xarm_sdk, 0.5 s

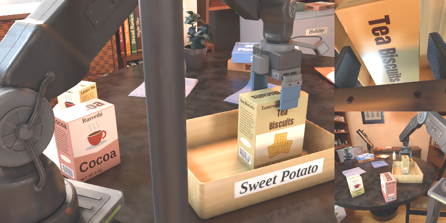R 501 -233 922, 0 0 -100, -71 -71 0, 94. Camera -286 -339 1224, 83 38 -40, 40 -92 -5
arm.set_servo_cartesian([500.7, -232.6, 921.6, -179.9, -0.2, -45.0])
arm.set_gripper_position(847)

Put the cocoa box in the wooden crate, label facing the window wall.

arm.set_servo_cartesian([463.6, -153.1, 967.2, -179.9, 0.0, -39.9])
